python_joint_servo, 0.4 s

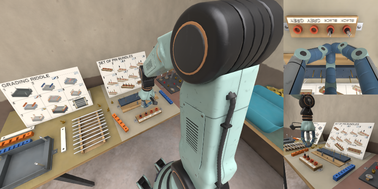R joints 19 6 120 5 45 -72, 354 -124 115, 1 0 -100, 65 76 1, 0, tips 0 -6 146, 7 4 146, -7 4 146. Torso joints 237. Base. Camera 38 160 638, 56 -44 -71, -62 -79 0
arm.servo_j([0.334, 0.103, 2.090, 0.084, 0.789, -1.258])
arm.gripper.move(0.000)
arm.move_thumb(0.000, -0.006, 0.146)
arm.move_index(0.007, 0.004, 0.146)
arm.move_middle(-0.007, 0.004, 0.146)
torso.move(0.237)
base.move(0.000, 0.000, 0.000)

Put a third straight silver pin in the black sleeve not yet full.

arm.servo_j([0.344, 0.094, 2.108, 0.099, 0.781, -1.278])
arm.move_thumb(0.000, -0.001, 0.144)
arm.move_index(0.000, 0.000, 0.142)
arm.move_middle(0.000, 0.000, 0.142)
